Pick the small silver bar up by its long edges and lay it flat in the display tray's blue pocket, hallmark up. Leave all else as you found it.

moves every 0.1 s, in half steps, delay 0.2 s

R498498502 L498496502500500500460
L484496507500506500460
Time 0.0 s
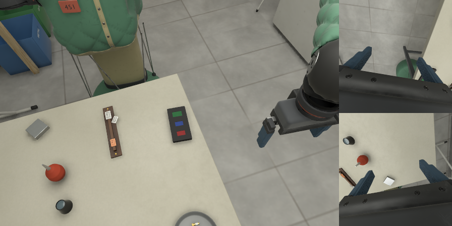C559 R375611289500600500401500483110e263575345 L556620303500600500401500483110e601581420

L461496513500518500460
L435498520500526500466
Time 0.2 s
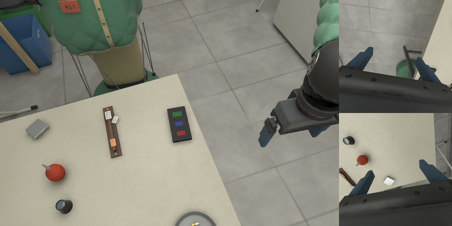C559 R375611289500600500401500483110e263575345 L555620303500600500401500485082e601581420

L414498526500530500500
L405498531500532500500e489496471
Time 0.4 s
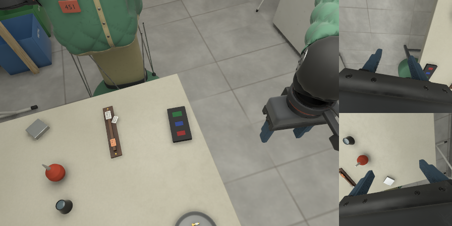C559 R375611289500600500401500483110e263575345 L549620305500600500400500494048e601582419

L402500532500534500500e488492469
L402502532500534500500e486496465
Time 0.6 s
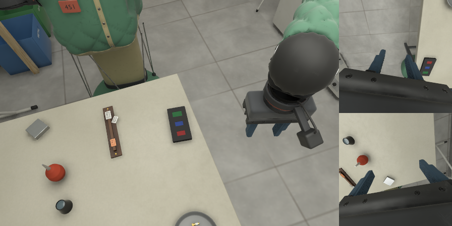C559 R375611289500600500401500483110e263575345 L538621308500600500400500507048e600581418

L400504532500532500500e485498461
R500498502 L400506532500532500500e482498456
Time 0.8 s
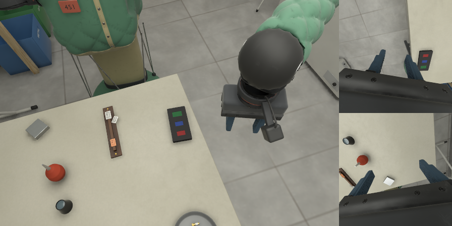C559 R375611289500600500401500483110e263575345 L528621312500600500402500520048e599580415

L403506530500532500500e482496456
L403508530502532502500e477492451
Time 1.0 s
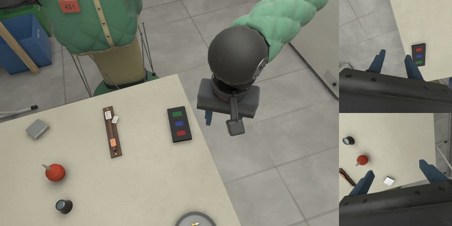C559 R375611289500600500401500483110e263575345 L517622315501600500405501532048e598580412

L402510532502534502500
L404512533500532500500
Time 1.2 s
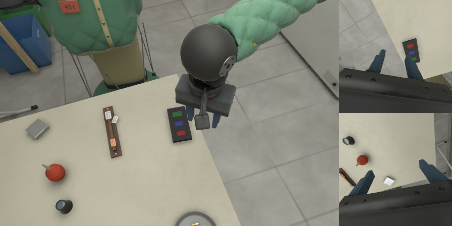C559 R375611289500600500401500483110e263575345 L506623318500600500410500543048e595578407

L402514532500532500500
L403518530500534502500
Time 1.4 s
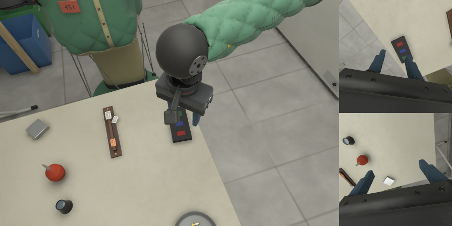C559 R375611289500600500401500483110e263575345 L496625322501600500416501554048e593578402

L407520531500532502500e463500438
L407524531500532500500e458498433
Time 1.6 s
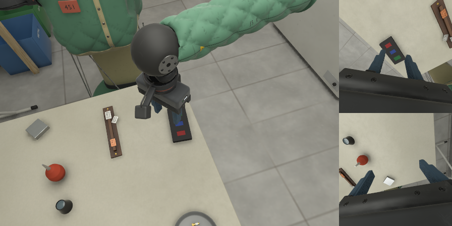C559 R375611289500600500401500483110e263575345 L485627325500600500424501565048e589578396

L407526531500534500500e454504430
L411532530502532500500e456510433
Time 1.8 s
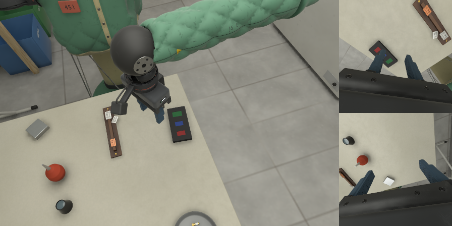C559 R375611289500600500401500483110e263575345 L475630328501600500432501574048e585577389

L413538530502532502500
L424540524500532502500
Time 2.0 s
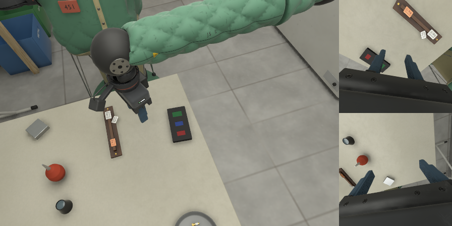C559 R375611289500600500401500483110e263575345 L465634332501600500442500582048e580578381

L437540523500532500500
L456534516500528500500
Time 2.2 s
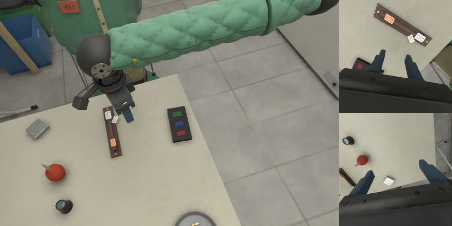C559 R374611288500600500401500483110e263575345 L456639334501600500453500588048e574580375

L471526513500522502500
L486516508500514502500
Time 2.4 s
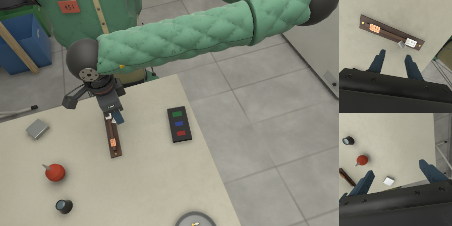C559 R374611288500600500401500483110e263575345 L450643336501600500463500593048e571582370

L495506505
hold
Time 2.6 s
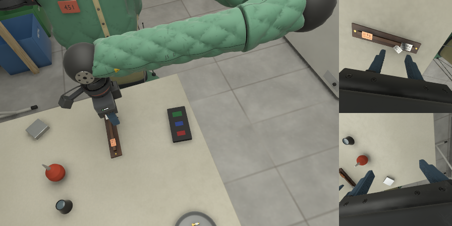C559 R374611289500600500401500483110e263575345 L448645337500600500468500595048e570583369

hold
hold
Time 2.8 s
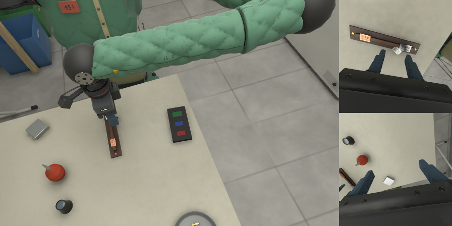C559 R374611289500600500401500483110e263575345 L448645337500600500469500595048e569583368

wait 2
L504494503
hold
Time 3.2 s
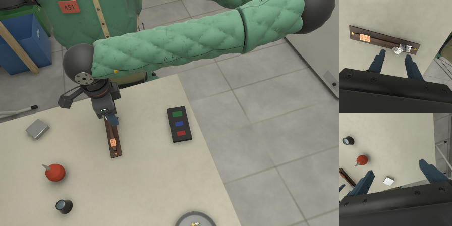C559 R374611289500600500401500483110e263575345 L448645337500600500468500595048e569583368

L504496503
hold
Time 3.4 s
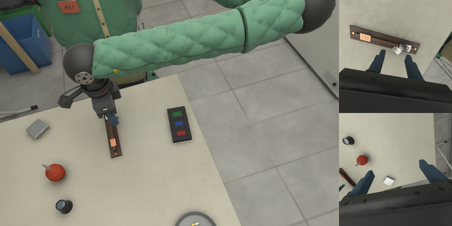C559 R375611289500600500401500483110e263575345 L448645337500600500468500595048e570583369

hold
L505506505496500509486
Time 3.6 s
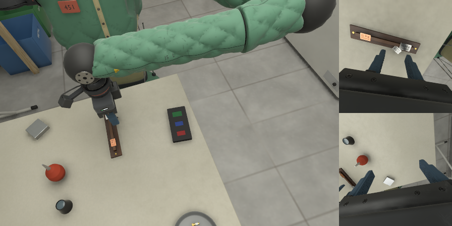C559 R375611289500600500401500483110e263575345 L449645337500600500468500595048e570583369

L507514507493500517500
L507520505493500517500
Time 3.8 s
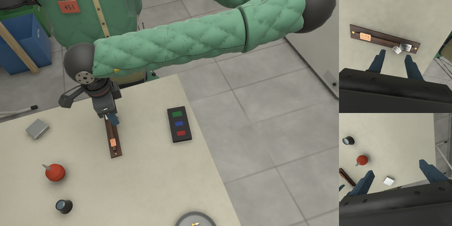C559 R374611288500600500401500483110e263575345 L449645337498600499468500595048e572585371

L502524502495500515500e524528523
L500520502e510518510
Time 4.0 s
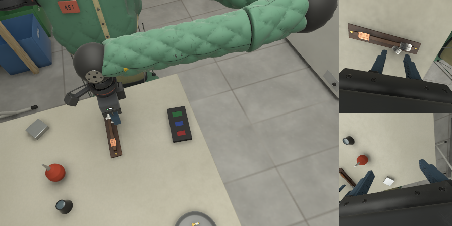C559 R375611289500600500401500483110e263575345 L450648338491600496468501595034e575588374

L500514502e504518501
L500508500e502512498
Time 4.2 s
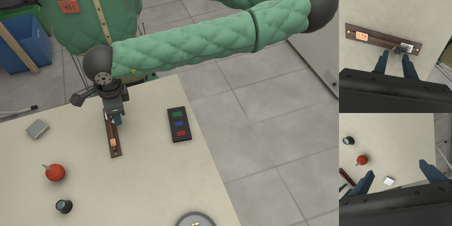C559 R375611289500600500401500483110e263575345 L449650338487599496468500595034e577590375

hold
hold
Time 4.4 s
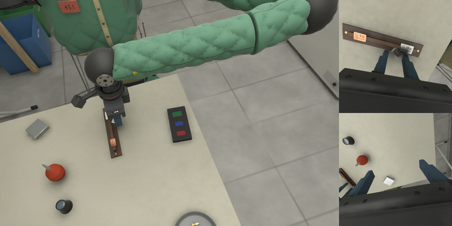C559 R374611289500600500401500483110e263575345 L449652337487599496468500595034e577591375

hold
hold
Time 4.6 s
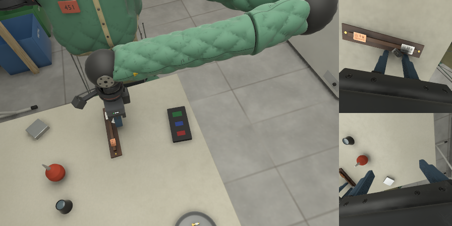C559 R375611289500600500401500483110e263575345 L449652337487599496468500595034e577590375

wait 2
L500498502
hold
L500498502
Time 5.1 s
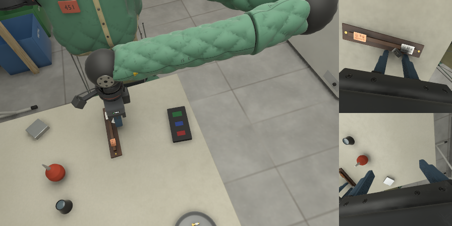C559 R375611289500600500401500483110e263575345 L449652337487599496468500595034e577590375

hold
hold
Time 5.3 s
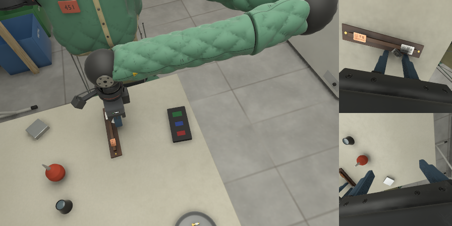C559 R374611289500600500401500483110e263575345 L449652337488599496468500595034e576590375

L502498500
L502500500
L502500500
hold
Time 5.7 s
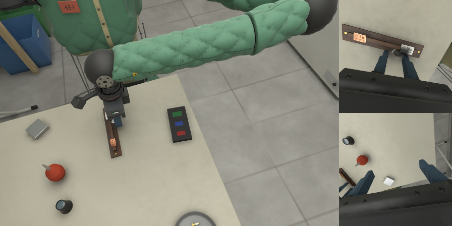C559 R374611289500600500401500483110e263575345 L449652337488599496468500595034e576590375

L504500499
L506500499
L508500500
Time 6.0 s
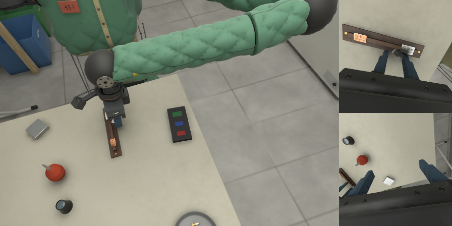C559 R374611289500600500401500483110e263575345 L449652337487599496468500595034e577591375

hold
hold
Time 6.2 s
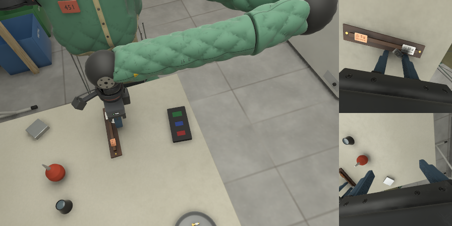C559 R374611289500600500401500483110e263575345 L450652337487599496468500595034e577591376

hold
hold
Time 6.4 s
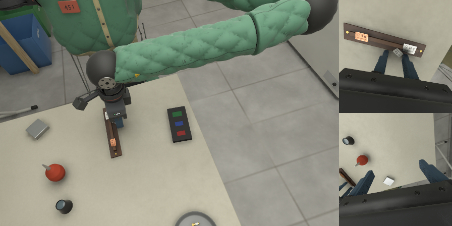C559 R375611289500600500401500483110e263575345 L450652337487599496468500595034e577591376

L502498500
hold
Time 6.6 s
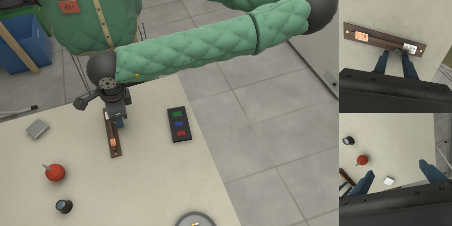C559 R375611289500600500401500483110e263575345 L450652337487599496468500595034e577591376

L504498501
L504498499
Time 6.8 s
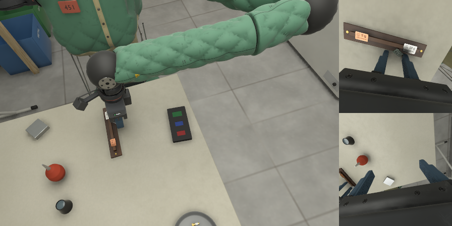C559 R374611289500600500401500483110e263575345 L450652336488599496468500595034e577591376

L504498499
L504498501
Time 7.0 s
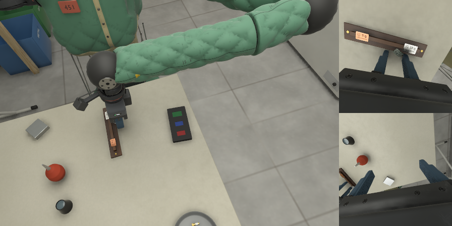C559 R374611289500600500401500483110e263575345 L451652336488599496468500595034e577591376

L504498501
L504498499
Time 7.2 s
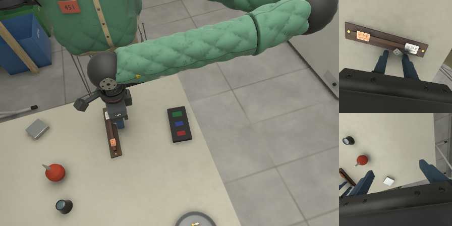C559 R374611289500600500401500483110e263575345 L451653336488599496468500595034e577591376

L504498499
L506498501
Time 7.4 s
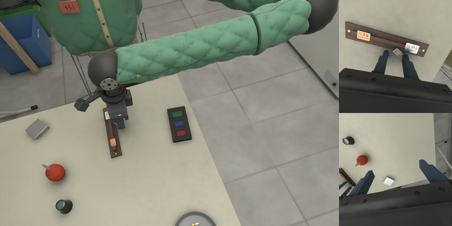C559 R374611289500600500401500483110e263575345 L451653336488599496468500595034e578591377

L504498501
hold
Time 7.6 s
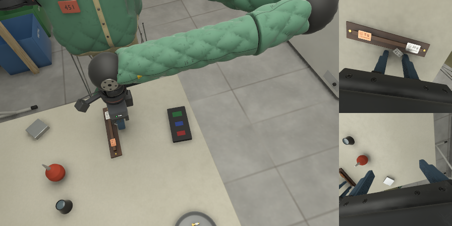C559 R374611289500600500401500483110e263575345 L452653335488599496468500595034e578591377

hold
hold
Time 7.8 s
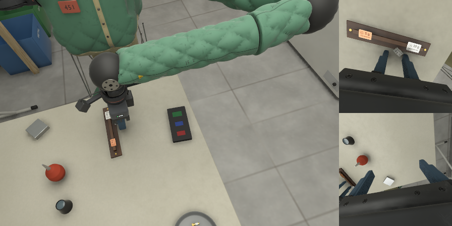C559 R375611289500600500401500483110e263575345 L452653335488599496468500595034e578591377

L501498504501496496500
L501498506504490491500
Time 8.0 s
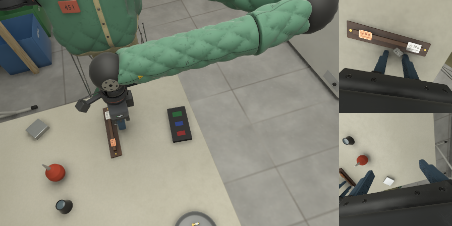C559 R374611289500600500401500483110e263575345 L452653335488599496468500595034e578591377

L499498506505486487500
L498498502505484485500
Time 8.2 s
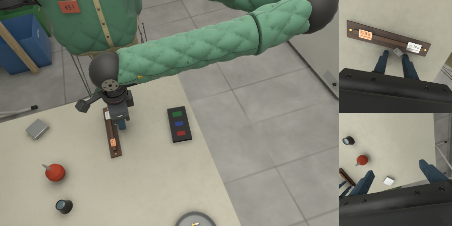C559 R375611289500600500401500483110e263575345 L452653336490599496466500594034e576590375

L498498500505486487500
L502498500503488493500
